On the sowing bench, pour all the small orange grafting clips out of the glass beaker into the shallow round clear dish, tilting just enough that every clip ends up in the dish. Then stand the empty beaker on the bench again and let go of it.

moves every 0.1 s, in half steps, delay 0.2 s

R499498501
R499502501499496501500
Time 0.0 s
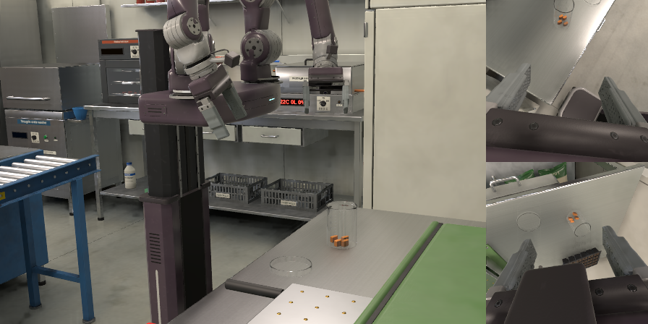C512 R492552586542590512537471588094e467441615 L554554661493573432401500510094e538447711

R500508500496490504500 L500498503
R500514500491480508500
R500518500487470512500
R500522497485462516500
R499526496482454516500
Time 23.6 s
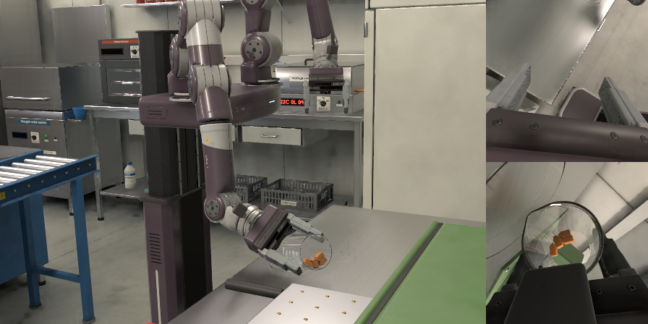C512 R529609535575527440561436547072e479528592 L554554661493573432401500511094e538447711

R498496504494500500500
R500496506494500497500
R500496506494500497500
R498494504494500497500
R497496506494500497500
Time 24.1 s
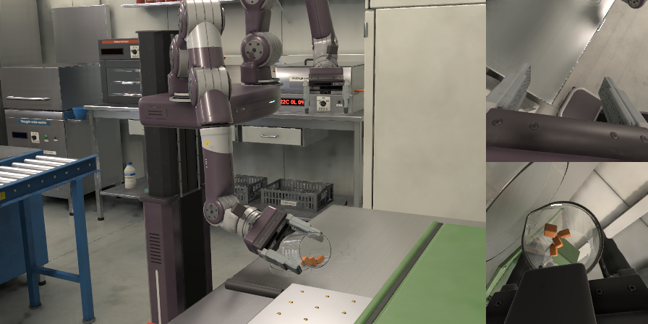C512 R529609535576522439560437550072e479530591 L554554661493573432401500511094e538447711

R497496506494500497500
R498494504494500497500
R498494504494500497500
R498496504494500497500
R498496504493500498500
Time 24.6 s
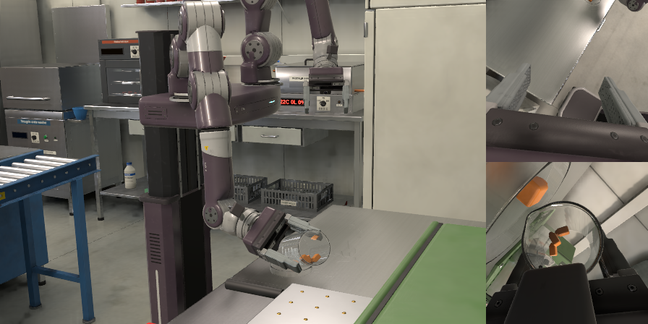C512 R529608536576518438558439554072e479532592 L554554661493573432401500511094e538447711

R498496504493500498500
R497496506494500497500
R498494504494500497500
R498494504494500497500
R497496506494500497500
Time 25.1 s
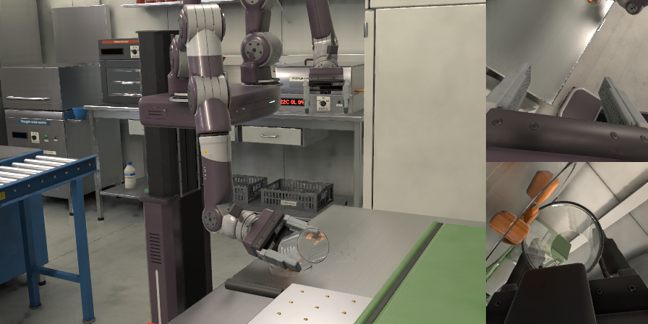C512 R528608537577512437557440557072e478534592 L554554661493573432401500511094e538447711

R498496504496500498500
R500496503496500498500
hold
hold
hold
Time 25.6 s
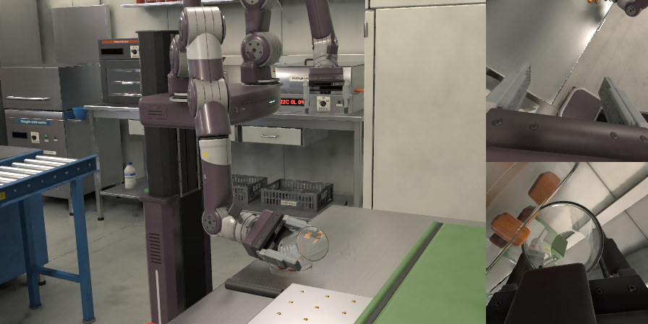C512 R528607537577509436556442559072e478536593 L554554661493573432401500511094e538447711

R500482503504502499500e504478493 Le499500501
R500470503509502497500e509458486 Le497500503
R501470501517506495500e512450483 Le497500503
R503478500526510492500
R506482500533512491500
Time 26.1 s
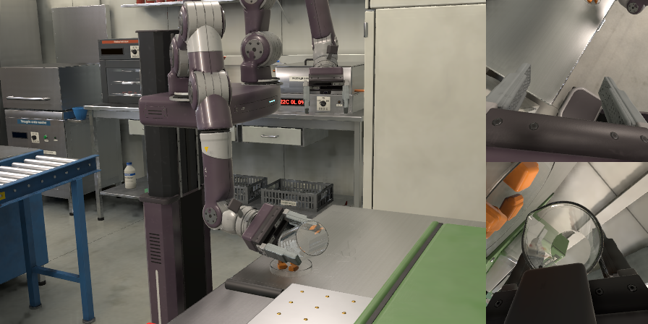C512 R528604537576511436556438555072e479532591 L554554661493573432401500511094e538447711

R507484502539514492500
R508484500541514489500
R508484500541514489500
R511486500543516490500
R514488501546516490500
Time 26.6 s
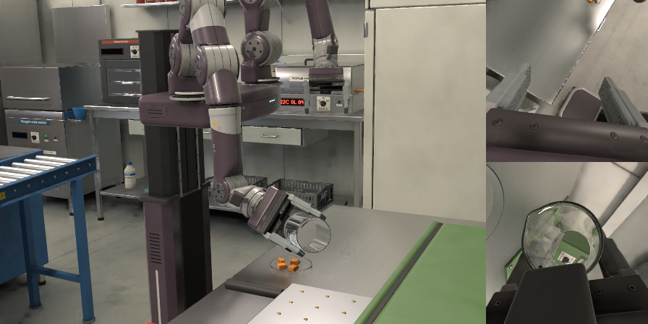C512 R530600537569527433554419523072e484518591 L554554661493573432401500511094e537447711

R517490501547516489500
R518494502549516488500
R521496502549518488500
R523500504549518488500
R523504504549518488500
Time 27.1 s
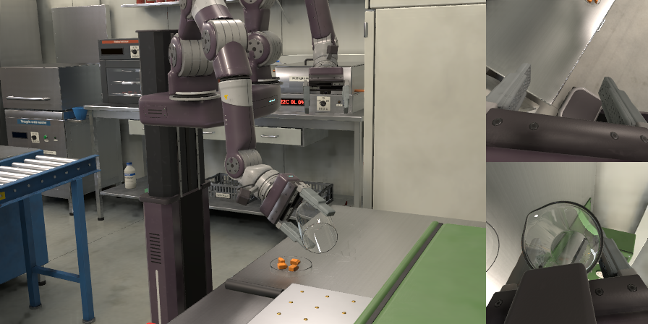C512 R534598537563549439545414477072e488505591 L554554661493573432401500511094e537447711

R523506504551518488500
R523510504551518488500
R521512505549518488500
R518514505550518486500
R517516506550518486500
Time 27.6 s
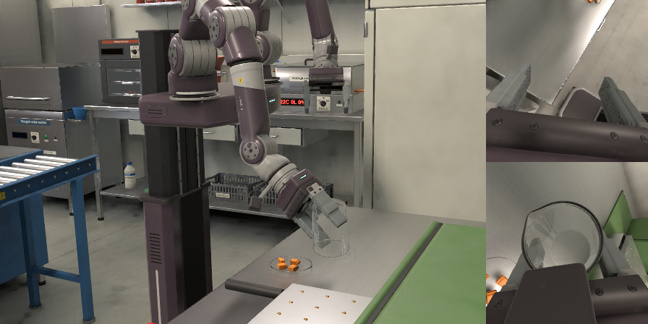C512 R541600537560567456528431433072e493498587 L554554661493573432401500511094e537447711

R515516508550518486500
R515516508550518486500
R512518508551518488500
R510520507551518488500
R508524509546516488500
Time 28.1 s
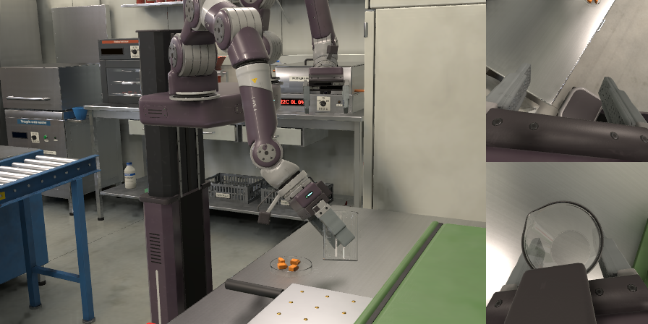C512 R546606538563575479507468406072e496499578 L554554661493573432401500511094e537447711

R507528507537514490500
R505526506521510494500
R503520503
R501512501
R501506501500500500500
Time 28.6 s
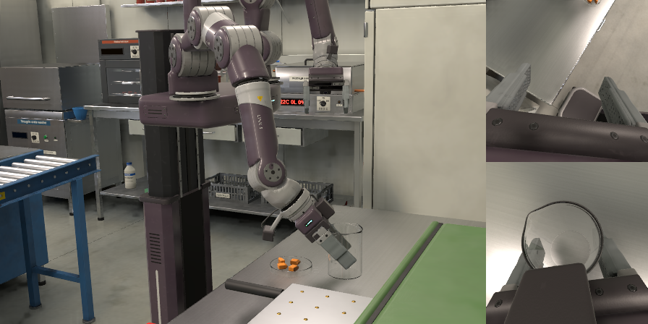C512 R548613539568573496494500400072e496508570 L554554661493573432401500511094e537447711

hold
hold
hold
R499498501500500500522
hold
hold
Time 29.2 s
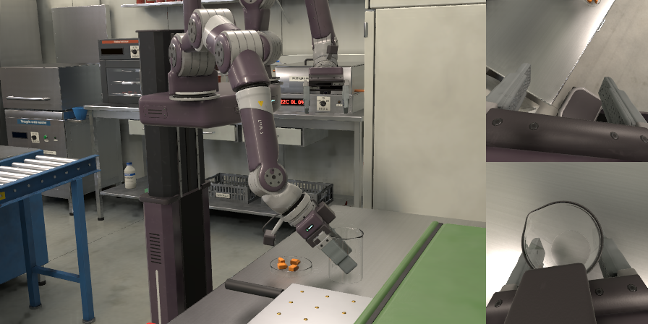C512 R549615539568573496494500400072e496511570 L554554661493573432401500511094e537447711

R498498504
R493492504
R484480504
R473466503
R463454504
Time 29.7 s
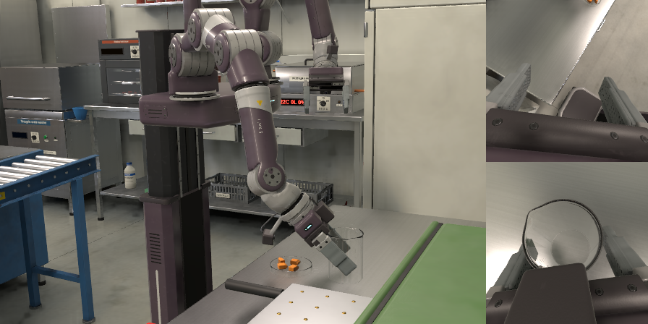C512 R547614539568573496494500400094e496510570 L554554661493573432401500511094e537447711

R459442506
R456434505
R456430505
R459428506
R466430504
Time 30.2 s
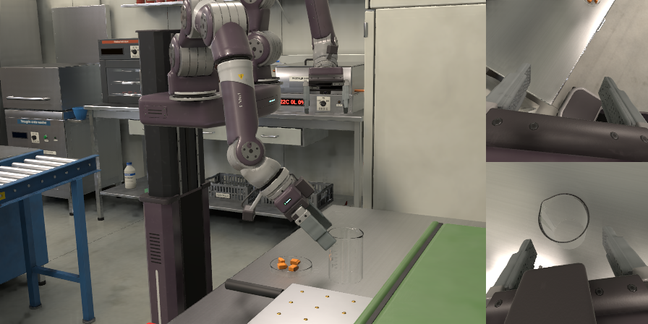C512 R537600540568573495494500400094e489497570 L554554661493573432401500511094e537447711

R473438506
R480452505
R487464504
R491478503
hold
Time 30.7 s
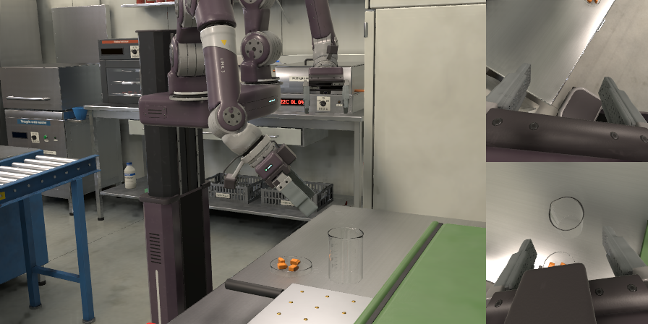C512 R530584540568573496494500400094e482481574 L554554661493573432401500511094e537447711

hold
hold
R500496503
hold
hold
hold
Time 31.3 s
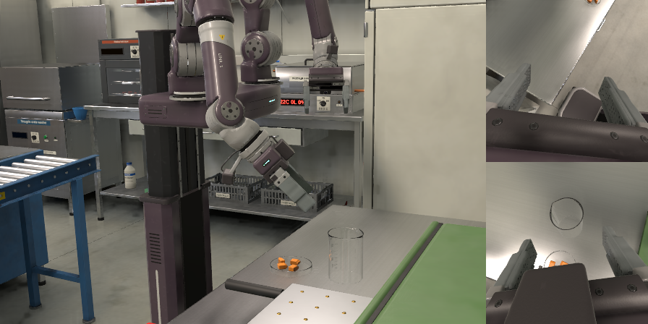C512 R529583540568573496494500400094e482479574 L554554661493573432401500511094e537447711

hold
hold
hold
hold
hold
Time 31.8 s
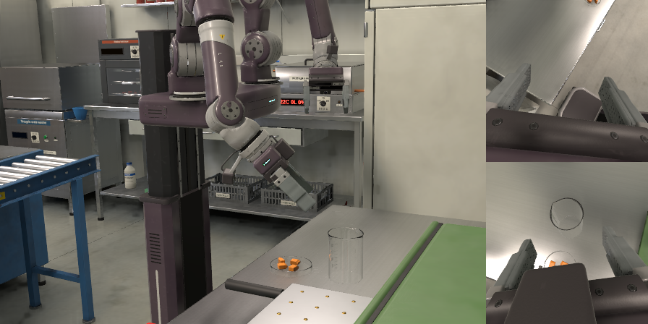C512 R529583540568573496494500400094e482479574 L554554661493573432401500511094e537447711

hold
hold
hold
hold
hold
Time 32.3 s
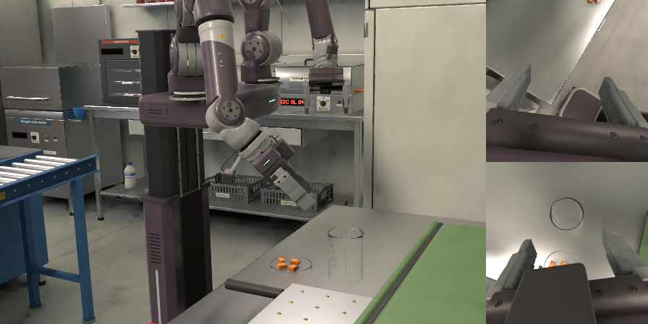C512 R529583540568573496494500400094e482479574 L554554661493573432401500511094e537447711

done
